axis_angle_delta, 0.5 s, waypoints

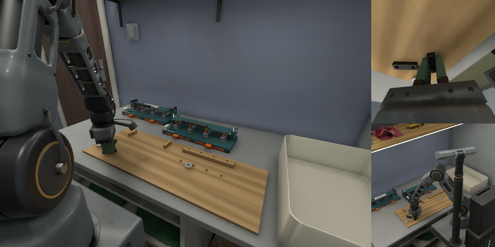R 358 217 24, 0 0 -100, -75 -67 0, 15. Base. Camera 11 -287 377, 81 42 -41, 46 -89 1

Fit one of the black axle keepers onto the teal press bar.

position: 5.0 -1.5 5.4; rotation: 0.01 -0.02 1.00 6.7; gripper: 0.9
base: 0.0 0.0 0.0
